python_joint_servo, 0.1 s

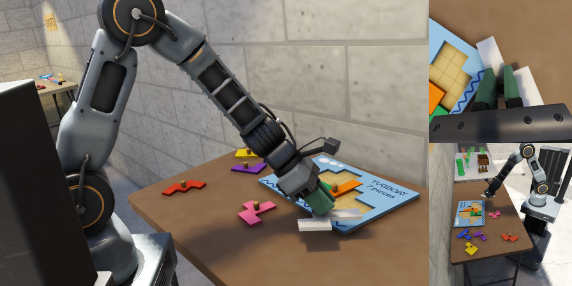R joints 60 23 125 -81 25 -63, 215 -426 88, -15 -58 -80, -97 22 2, 13. Torso joints 448. Base. Camera -474 -359 502, 92 18 -34, 13 -98 -16
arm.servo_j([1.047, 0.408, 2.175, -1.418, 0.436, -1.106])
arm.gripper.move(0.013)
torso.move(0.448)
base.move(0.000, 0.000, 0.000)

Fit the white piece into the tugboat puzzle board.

arm.servo_j([1.080, 0.394, 2.180, -1.473, 0.315, -1.227])
arm.gripper.move(0.000)
